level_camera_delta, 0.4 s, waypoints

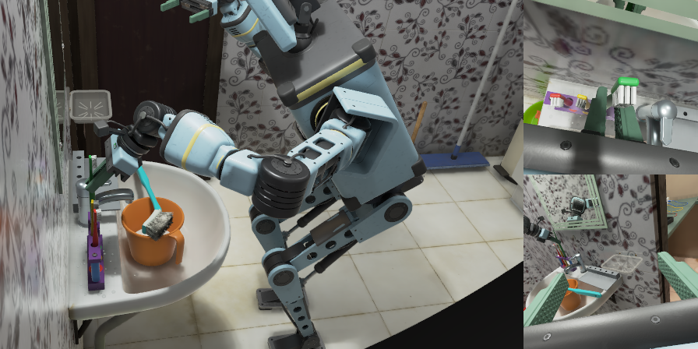R -170 699 1742, -59 7 -80, -80 2 60, 110. L -269 813 1009, -62 76 -17, -25 1 97, 11. Base. Camera 1027, 7 59 80, 99 -12 0

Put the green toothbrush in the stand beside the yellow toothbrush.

R500500500 L500555500500500500489 B500500500
